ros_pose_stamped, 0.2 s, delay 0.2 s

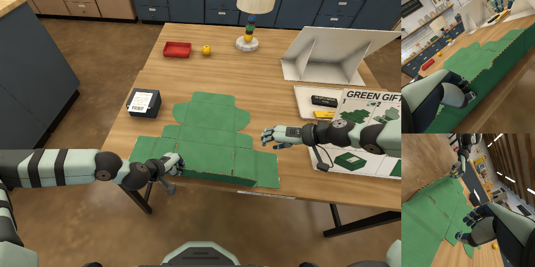R 467 -233 121, 24 19 -95, 27 93 25, 26, tips 13 20 105, 17 58 105, 3 59 105, -10 60 102. L 404 68 52, -2 -31 -95, -95 32 -8, 0, tips 15 -35 103, 18 -45 104, 6 -44 105, -11 -41 102. Base. Head 0 54. Camera 128 -1 661, 58 0 -81, 0 -100 0
right_pose: {position: {x: 0.4668, y: -0.2329, z: 0.1209}, orientation: {x: 0.151, y: 0.977, z: 0.112, w: 0.103}}
right_gripper: {position: 0.0258}
right_thumb: {thumb_x: 0.0129, thumb_y: 0.0203, thumb_z: 0.1048}
right_index: {index_x: 0.0175, index_y: 0.0585, index_z: 0.1051}
right_middle: {middle_x: 0.0035, middle_y: 0.0590, middle_z: 0.1050}
right_ring: {ring_x: -0.0104, ring_y: 0.0595, ring_z: 0.1023}
left_pose: {position: {x: 0.4038, y: 0.0675, z: 0.0520}, orientation: {x: 0.572, y: -0.805, z: 0.119, w: 0.098}}
left_gripper: {position: 0.0000}
left_thumb: {thumb_x: 0.0152, thumb_y: -0.0351, thumb_z: 0.1026}
left_index: {index_x: 0.0182, index_y: -0.0451, index_z: 0.1035}
left_middle: {middle_x: 0.0055, middle_y: -0.0436, middle_z: 0.1051}
left_ring: {ring_x: -0.0107, ring_y: -0.0414, ring_z: 0.1021}
base: {forward: 0.0000, left: 0.0000, turn_left: 0.000}
head: {pan: 0.000, tilt: 0.947}

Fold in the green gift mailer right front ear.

right_pose: {position: {x: 0.3818, y: -0.1922, z: 0.1162}, orientation: {x: 0.124, y: 0.975, z: 0.123, w: 0.140}}
right_gripper: {position: 0.0261}
right_thumb: {thumb_x: 0.0130, thumb_y: 0.0200, thumb_z: 0.1048}
right_index: {index_x: 0.0174, index_y: 0.0587, index_z: 0.1052}
right_middle: {middle_x: 0.0035, middle_y: 0.0581, middle_z: 0.1043}
right_ring: {ring_x: -0.0104, ring_y: 0.0598, ring_z: 0.1023}
left_pose: {position: {x: 0.4086, y: 0.0680, z: 0.0410}, orientation: {x: 0.576, y: -0.803, z: 0.121, w: 0.098}}
left_thumb: {thumb_x: 0.0192, thumb_y: -0.0651, thumb_z: 0.0836}
left_index: {index_x: 0.0163, index_y: -0.0294, index_z: 0.0953}
left_middle: {middle_x: 0.0043, middle_y: -0.0317, middle_z: 0.0981}
left_ring: {ring_x: -0.0098, ring_y: -0.0374, ring_z: 0.1001}
